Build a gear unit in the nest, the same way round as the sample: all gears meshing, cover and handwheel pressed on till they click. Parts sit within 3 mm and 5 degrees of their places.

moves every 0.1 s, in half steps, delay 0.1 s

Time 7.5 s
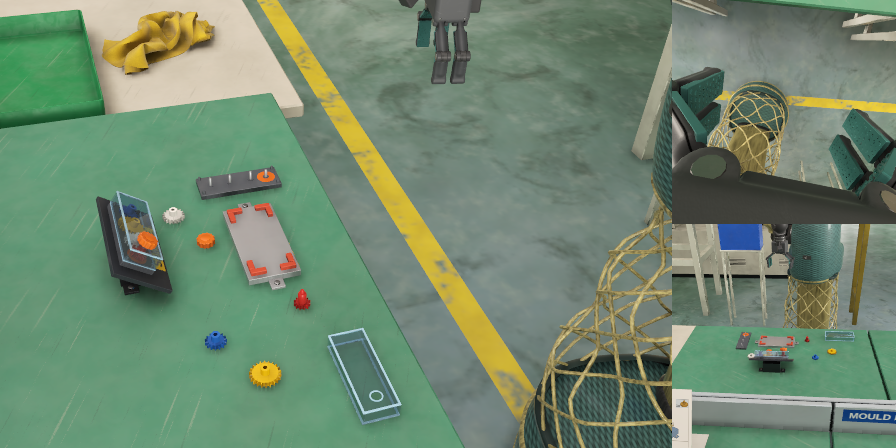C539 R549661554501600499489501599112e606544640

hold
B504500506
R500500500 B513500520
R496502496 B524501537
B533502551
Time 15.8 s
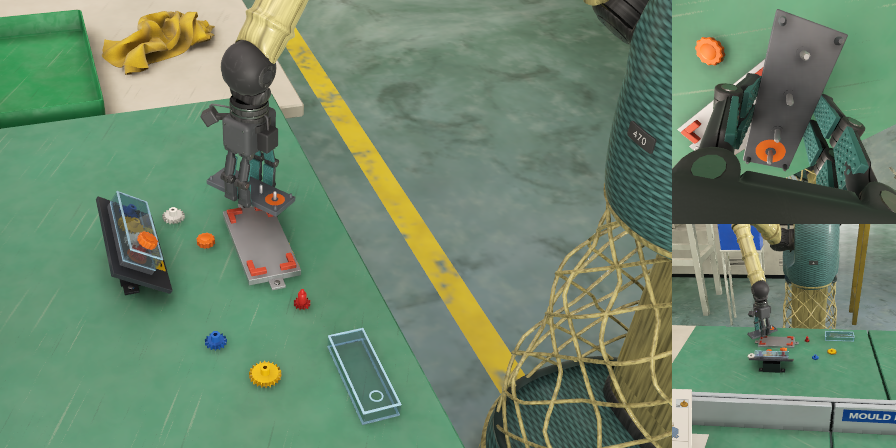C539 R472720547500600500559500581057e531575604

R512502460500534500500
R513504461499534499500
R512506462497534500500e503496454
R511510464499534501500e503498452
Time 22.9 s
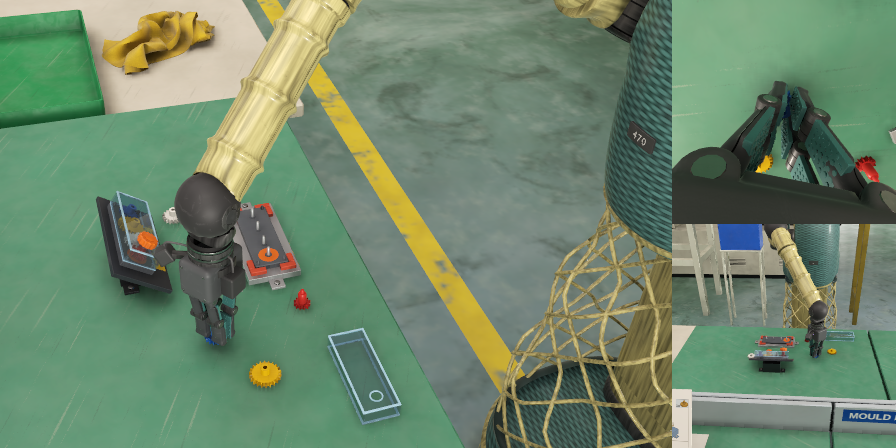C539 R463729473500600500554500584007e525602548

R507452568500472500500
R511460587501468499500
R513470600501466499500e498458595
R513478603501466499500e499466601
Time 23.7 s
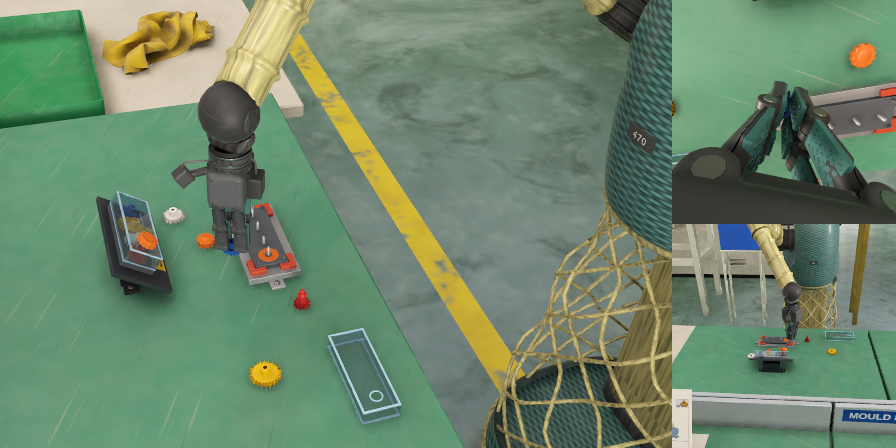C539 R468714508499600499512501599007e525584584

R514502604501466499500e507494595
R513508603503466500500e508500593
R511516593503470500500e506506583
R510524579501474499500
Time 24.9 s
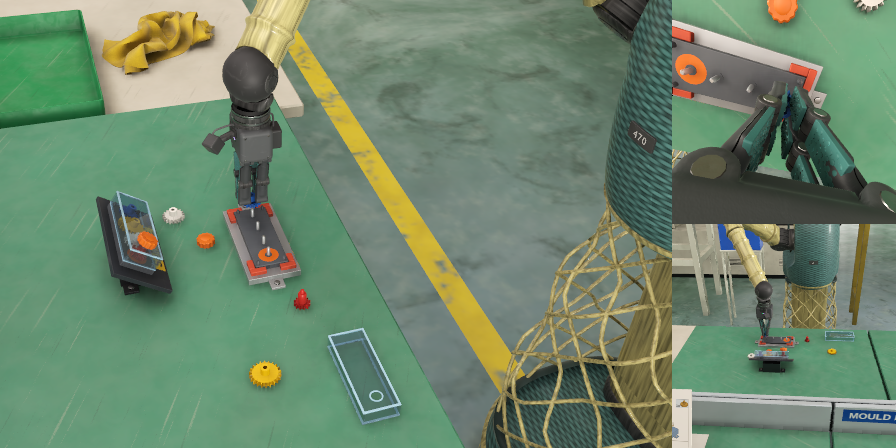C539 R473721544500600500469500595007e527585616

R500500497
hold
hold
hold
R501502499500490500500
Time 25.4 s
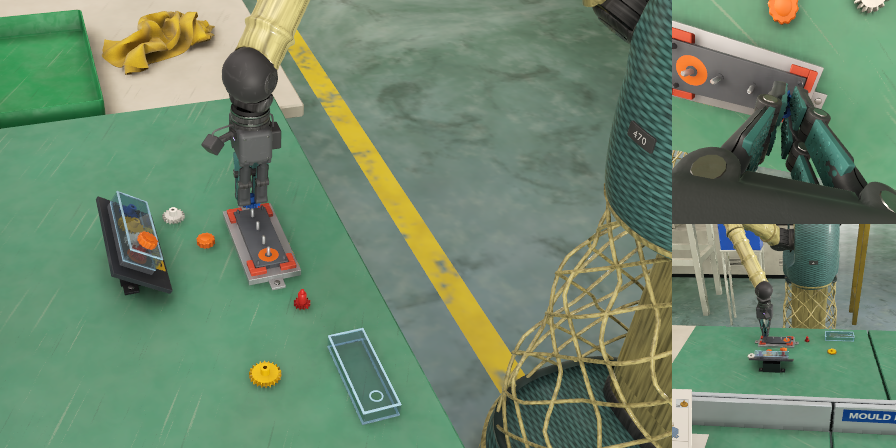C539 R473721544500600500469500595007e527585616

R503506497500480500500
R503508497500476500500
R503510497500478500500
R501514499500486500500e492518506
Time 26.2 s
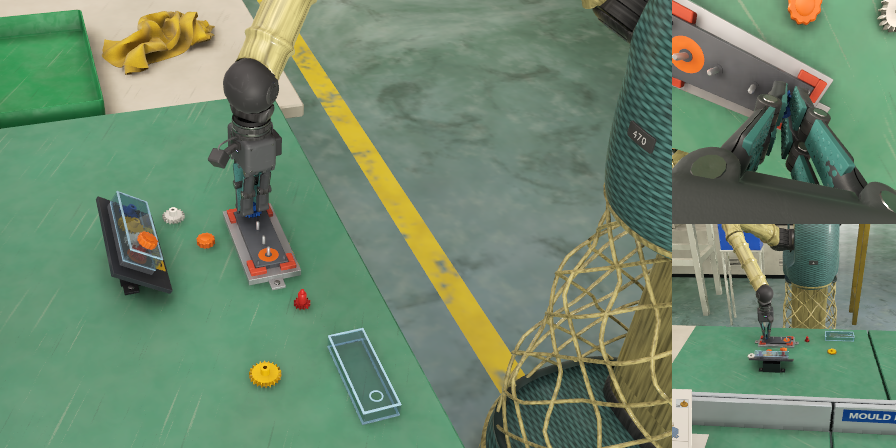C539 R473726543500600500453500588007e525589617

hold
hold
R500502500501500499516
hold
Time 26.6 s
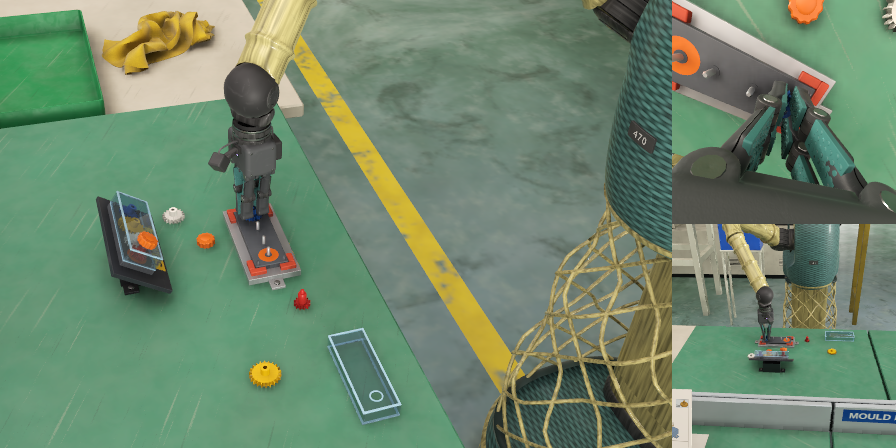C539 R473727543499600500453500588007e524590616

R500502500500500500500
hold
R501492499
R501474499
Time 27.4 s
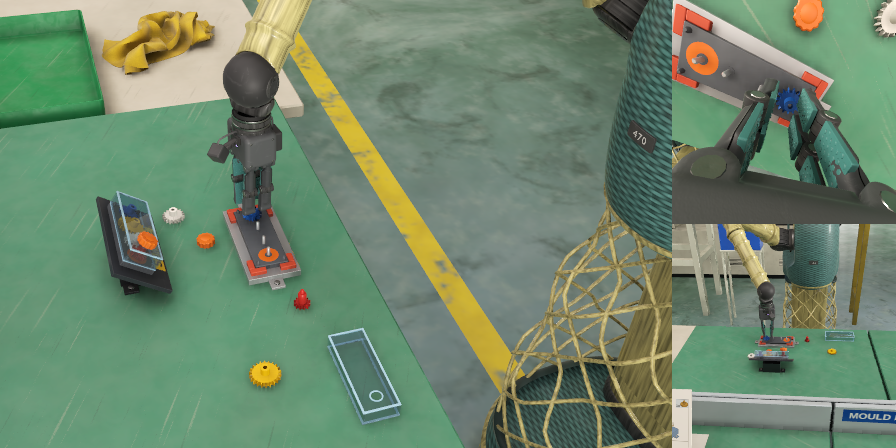C539 R474720539500600500453500588023e526587615

R508482395e491496423
R509488393500504500500e491502417
R509492393e492506415
R508492392500504500500e494510417
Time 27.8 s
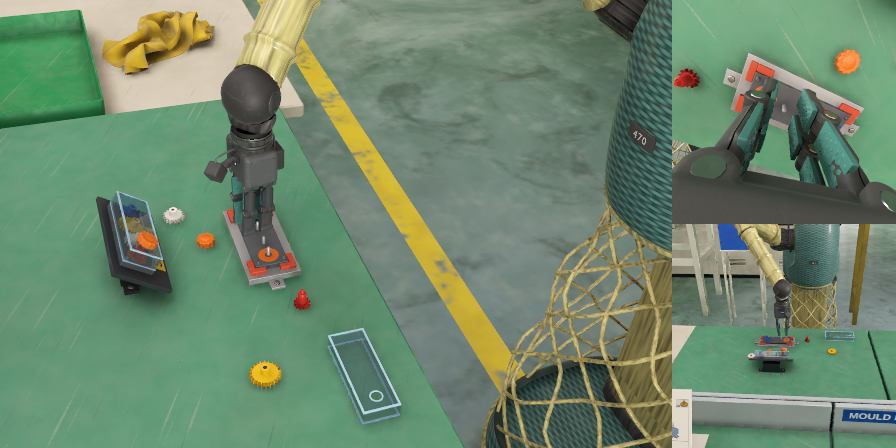C539 R475716518500600500456500590023e524586599

R509496393
R511498392497504500500
R511500392497504500500
R509502393e501524418
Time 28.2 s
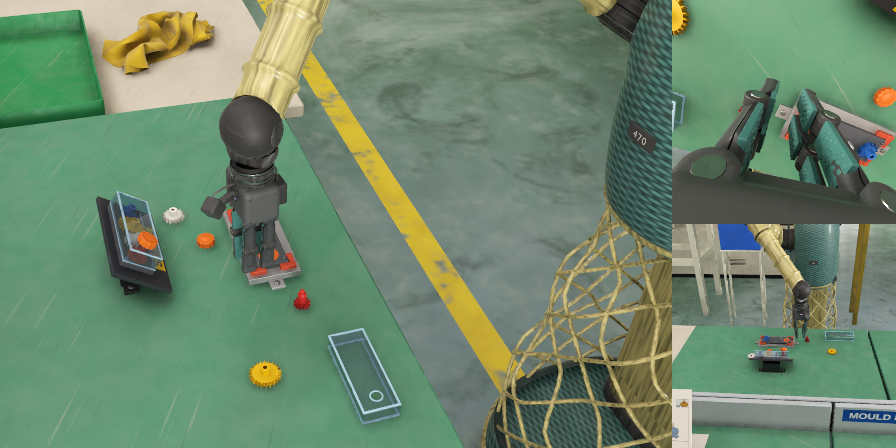C539 R477715494500600501458500591023e523588580

R509506393499502501500e500530419
R510510396499504501500e502534416
R508514400499504501500e507534417
R509522409500504500500e507540423
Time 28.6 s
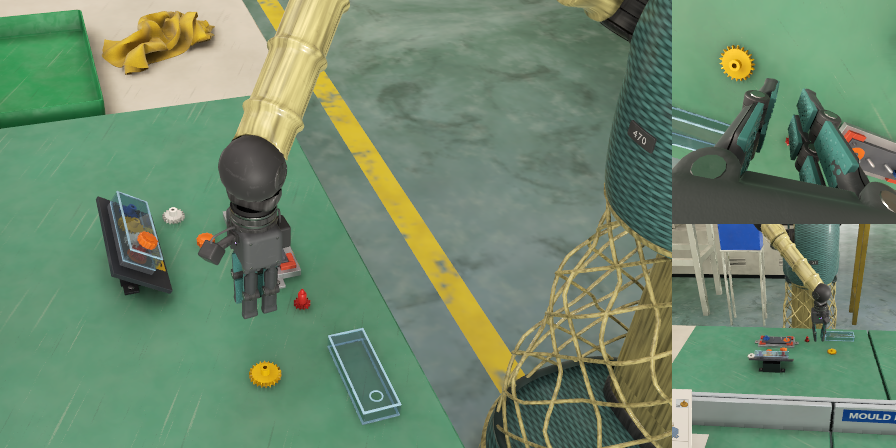C539 R478716471500600500460500592023e524594561

R507524429e505538440
R503526457499502501500
R502520483
R501508496
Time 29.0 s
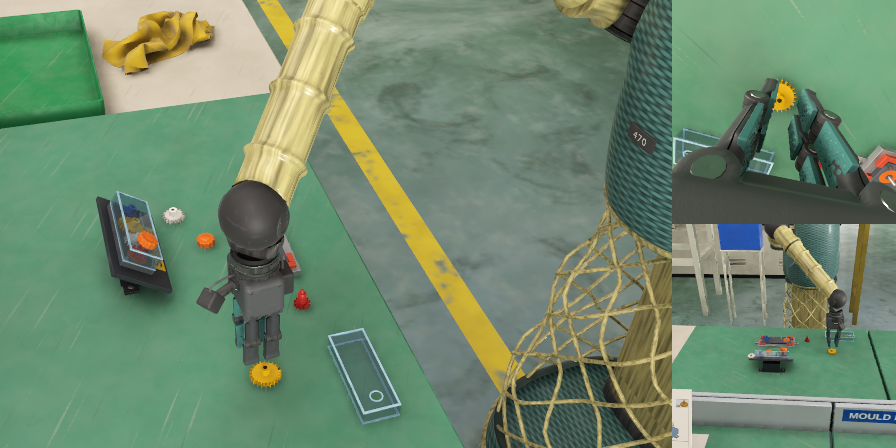C539 R480721456500600501462499593023e525602547

hold
R500500500
hold
R504510504
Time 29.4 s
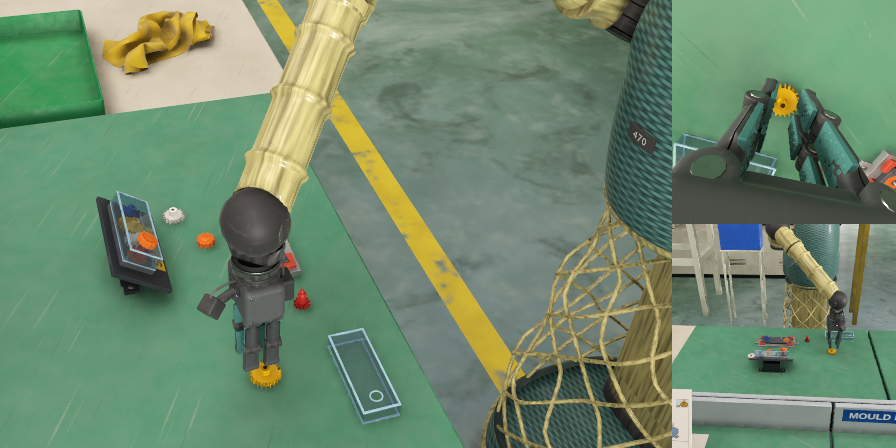C539 R480722455500600500462500593023e525603547

R516528509
R518544510
R510550506
R504538501
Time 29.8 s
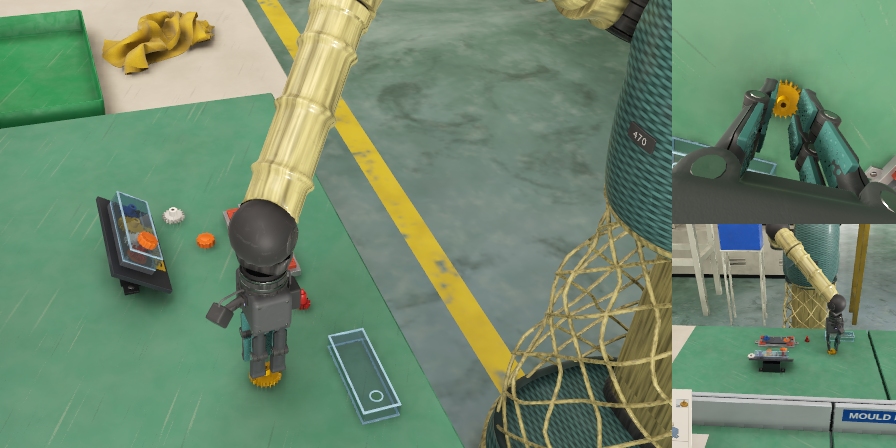C539 R482728457500600500462500593023e525604546

R501516499
R500502500
hold
hold
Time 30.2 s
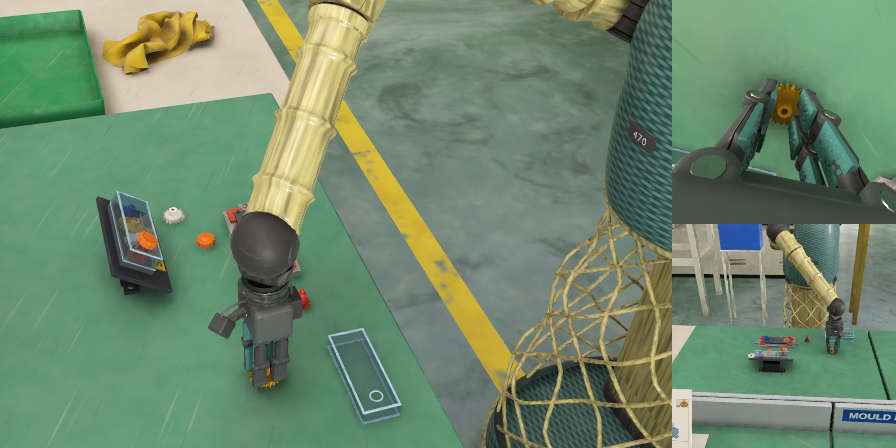C539 R482733457500600500462500593023e524607545

R500500500500500500477
hold
hold
hold
hold
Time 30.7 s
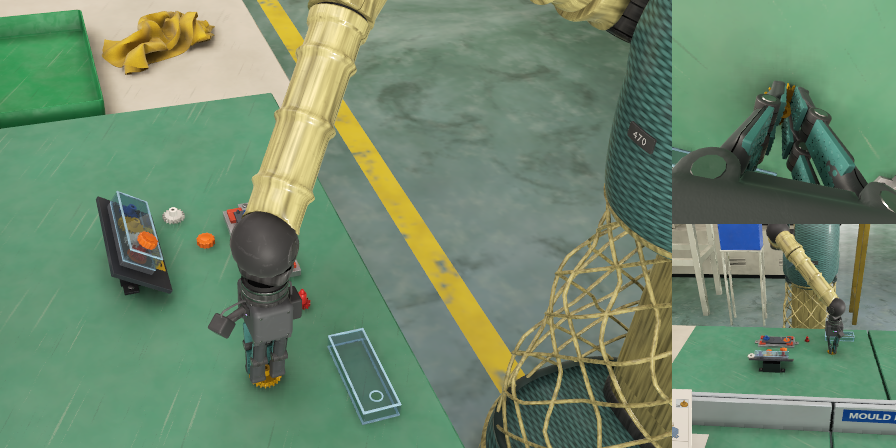C539 R482733457500600500462500593008e524607545

hold
R500488500
R500468500e499486513
R499450513
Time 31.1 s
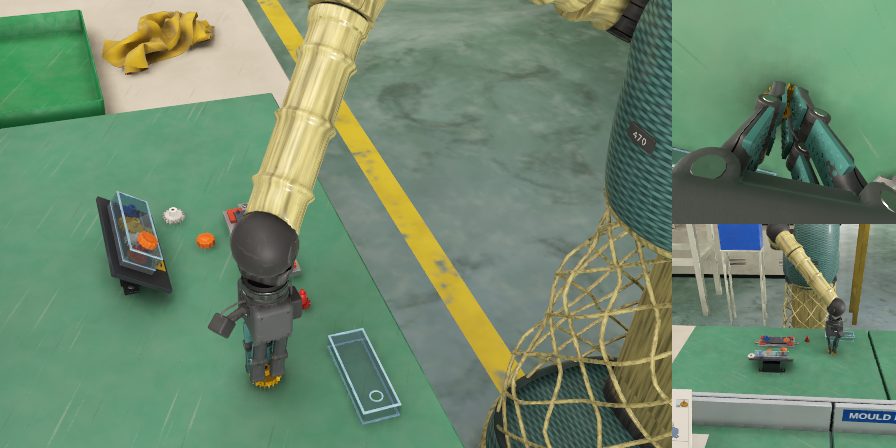C539 R482732457500600500462500593008e524606545

R498442533
R495446560500502500500
R492454587501504499500e497450578
R492466602e495456590
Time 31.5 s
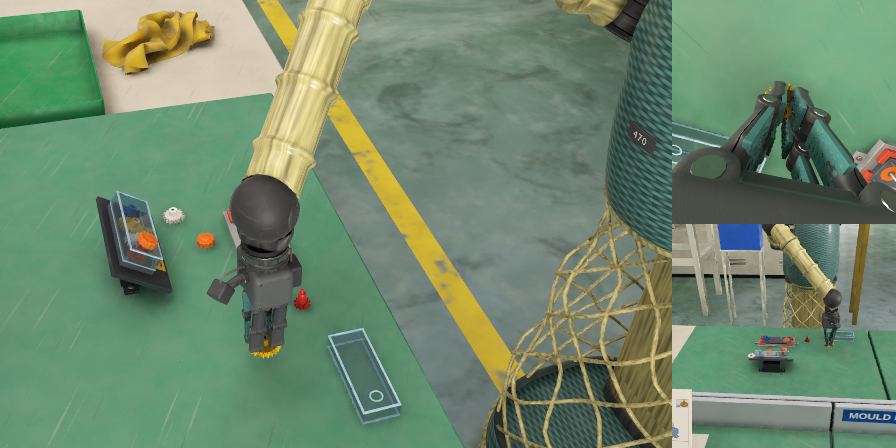C539 R482721464499600500463500593008e525597554

R489476608501502499500e497462591
R488484610501504499500
R491488610
R491492612501502499500e504474589
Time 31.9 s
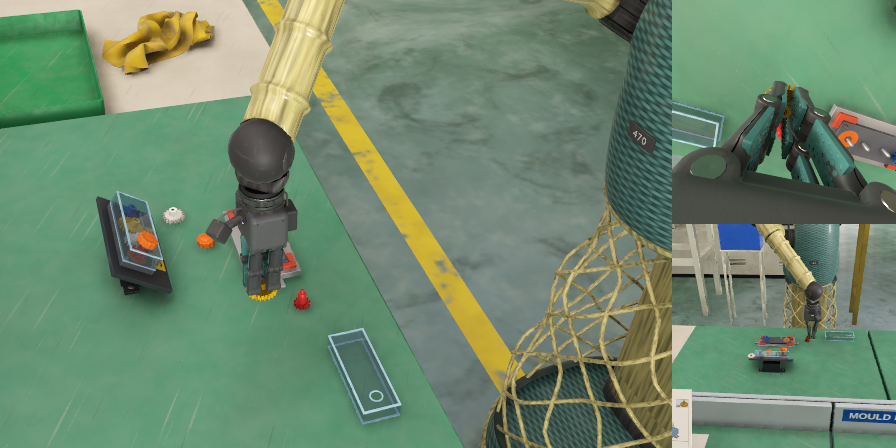C539 R480715487500600500465500594008e524588573

R489496611500502500500e504482589
R489500611500504500500e505486588
R489506611e506490583
R490510604503502500500e507494576
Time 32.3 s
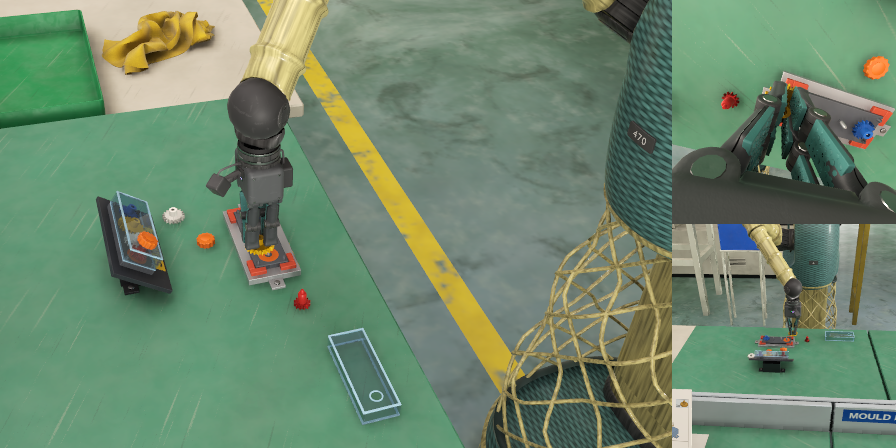C539 R478715511500600499467501594008e525583593

R493520598503502500500e505502566
R493524577e501506549
R495526544500502500500
R498522520
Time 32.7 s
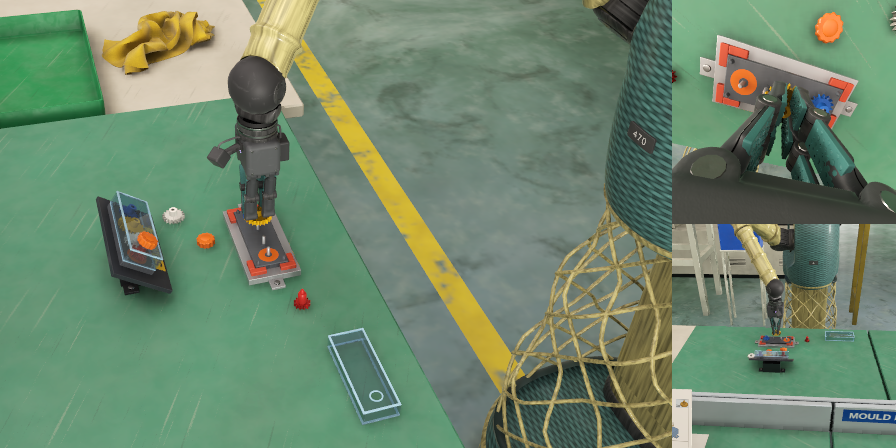C539 R476718532500600500468500595008e526583608

hold
hold
hold
hold
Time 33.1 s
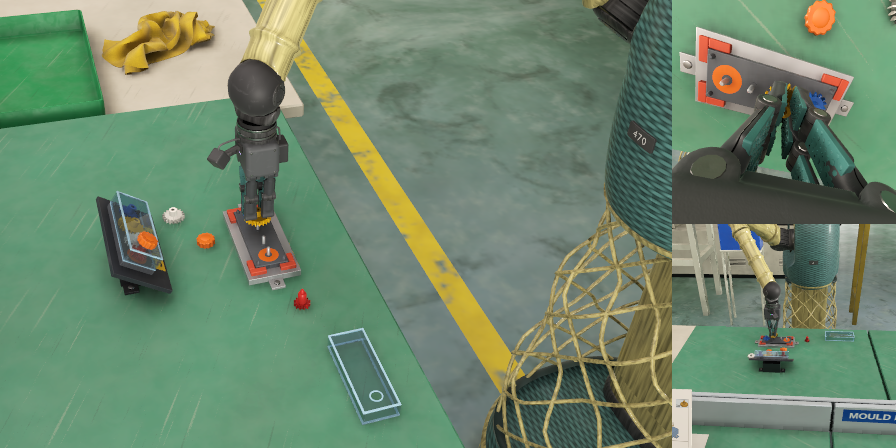C539 R476721534500600500469500595008e526584609

R500506500500486500500
R500512500500476500500
R500518500500482500500
R500520500
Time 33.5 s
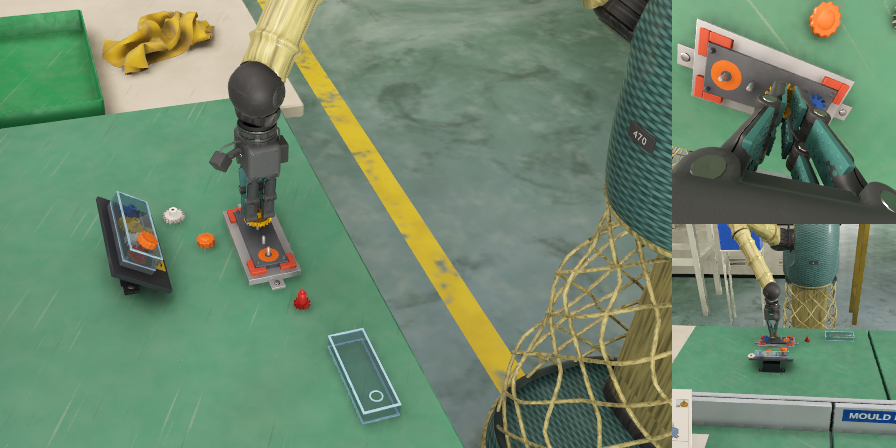C539 R476722534500600500460500592008e525586609

R501522499
R501520499
R500512500
hold
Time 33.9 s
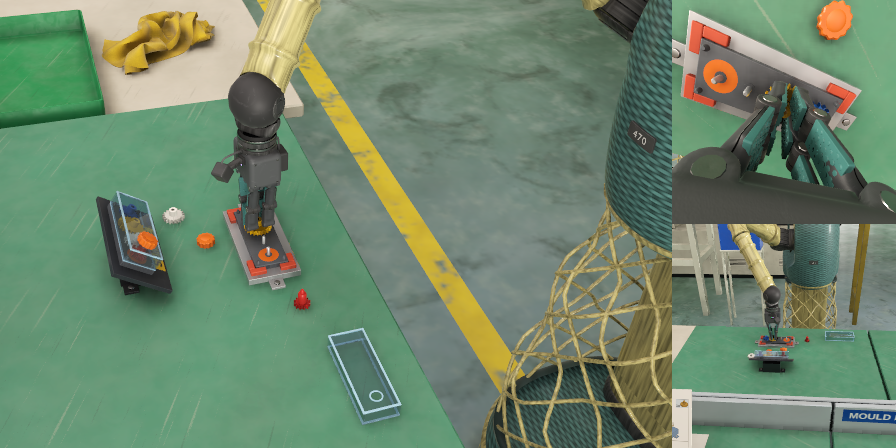C539 R476727534500600500458500591008e524588608

hold
R500502500500500500516
hold
hold
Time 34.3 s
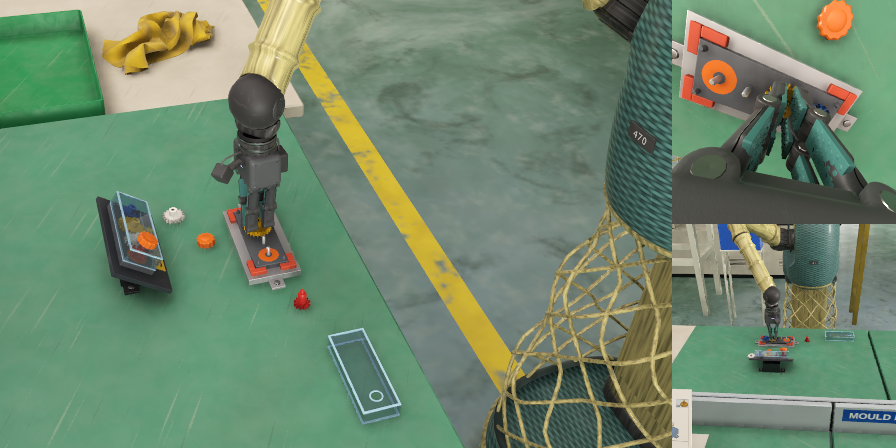C539 R476727535500600499458500591012e524588608

R501502499
R501500499
R501484499e503496508
R497464500e509488514
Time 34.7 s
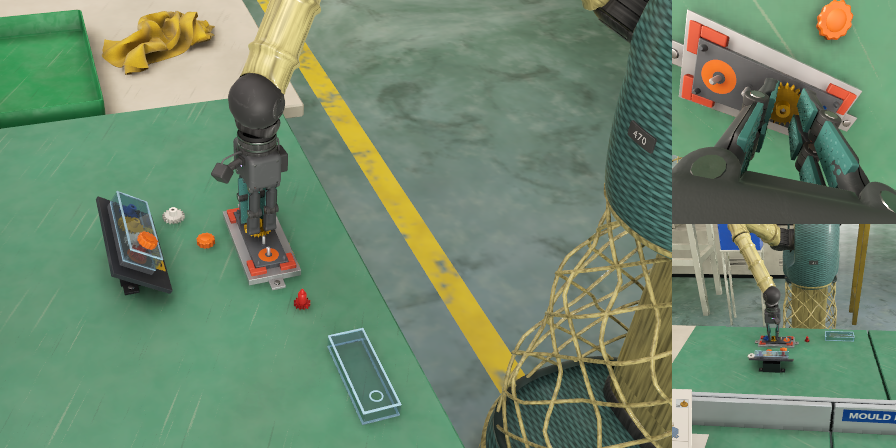C539 R476727535500600500458500591024e524588608

R475450507500504500500e510488519
R451450516501506499500e504498520
R422464524501508499500e495514517
R402478528500508500500e486528509
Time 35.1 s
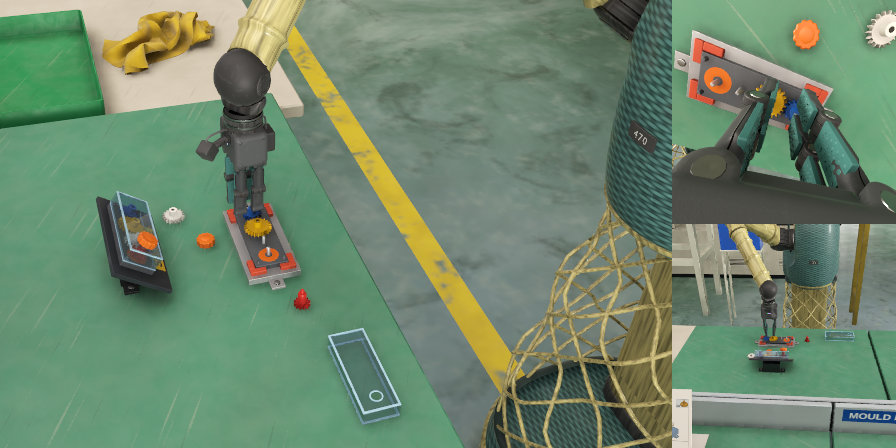C539 R468717537500600500460500592024e525586612

R395492530500508500500e480540501
R395500530501508501500e477546496
R404514530501508501500
R415526526500508503500
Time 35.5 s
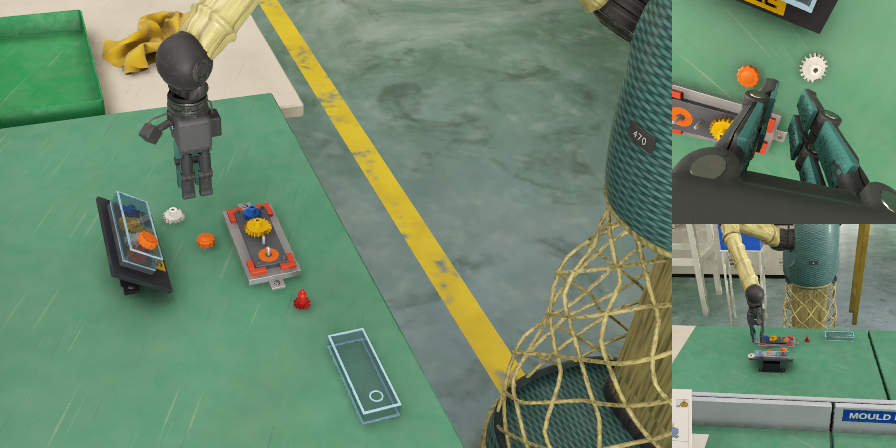C539 R446716543501600500466500594024e521595613

R443534516500506503500
R471532506500504503500
R490518502
hold
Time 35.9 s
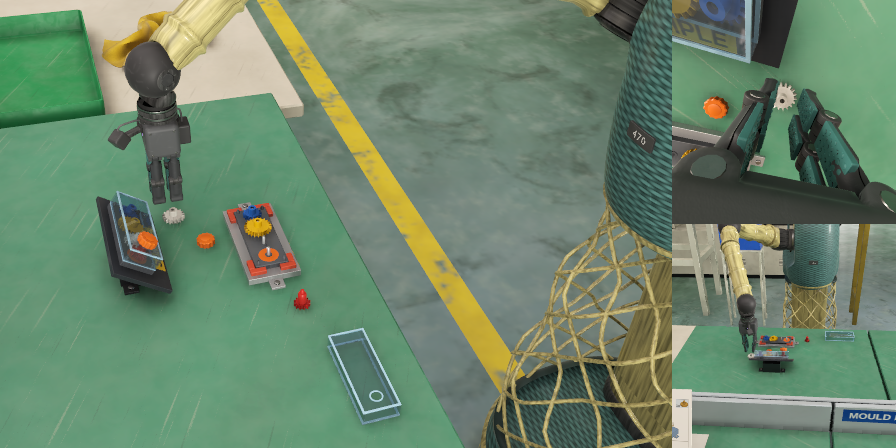C539 R435722547501600500470500595024e517604610

hold
R501498499500500500500
hold
R501502499
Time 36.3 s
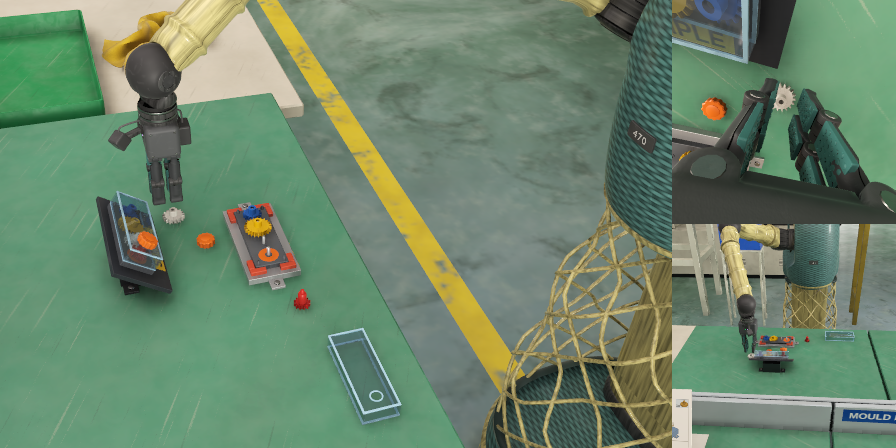C539 R435722547500600500470500595024e517604609

R510520501
R517538502
R513548501e493522502
R506544500
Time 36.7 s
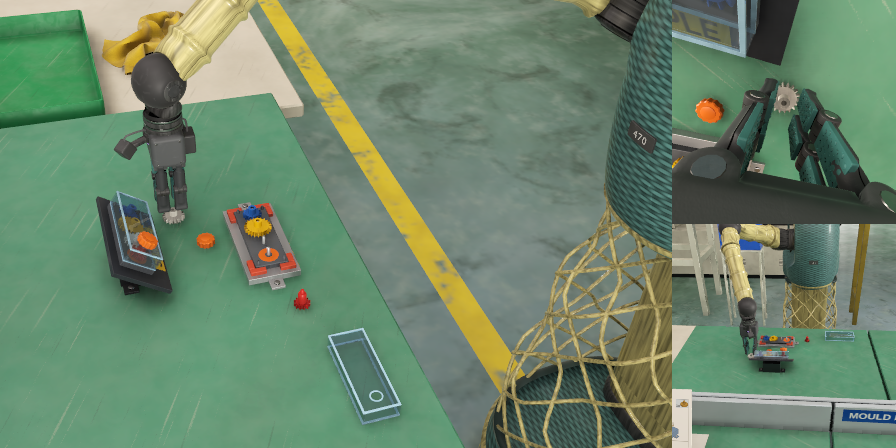C539 R437728547500600500470500595024e516605609

R501528501
R500508500
hold
hold
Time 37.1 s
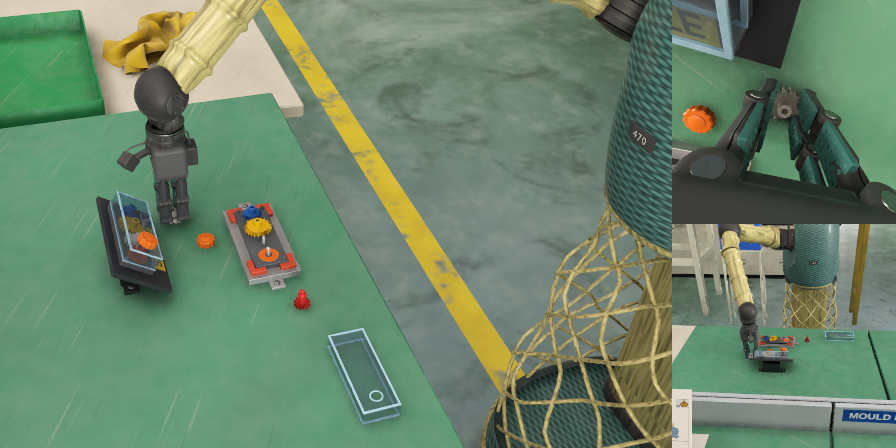C539 R437733547500600500470500595024e515609609

hold
R501500499500500500477
hold
hold
R500500500
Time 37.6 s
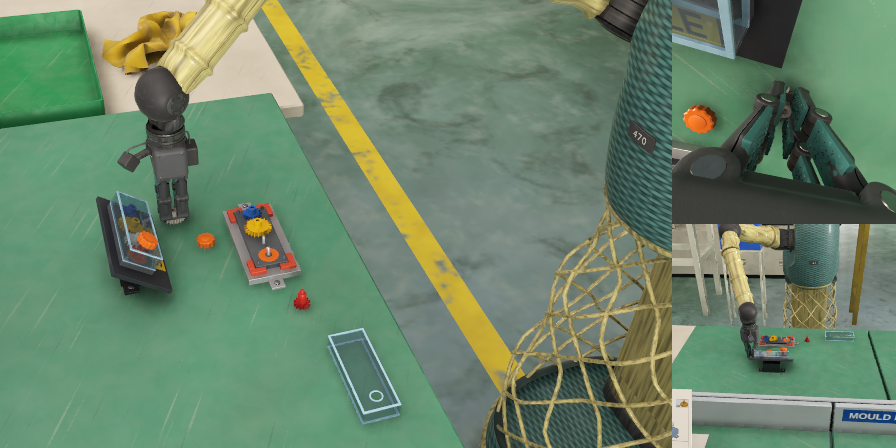C539 R437733547500600500470500595008e515609609

hold
hold
R501492499
R501472499
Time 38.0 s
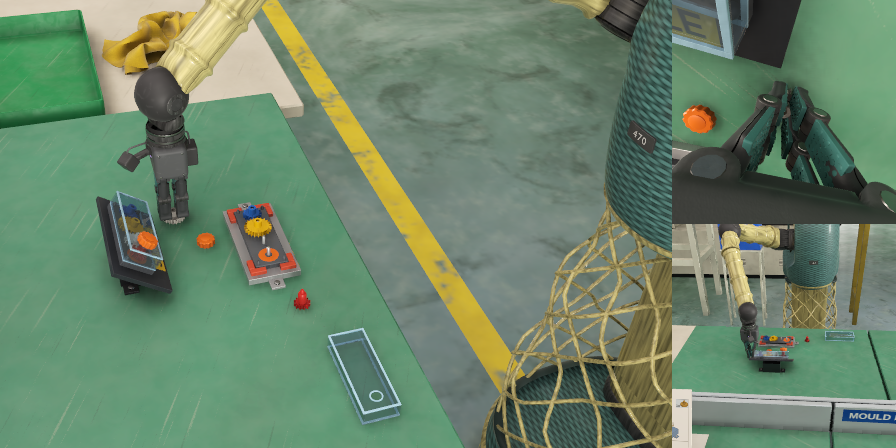C539 R437733547500600500470500595007e515609609

R505452497
R516438491
R537438479e519454512
R562446467
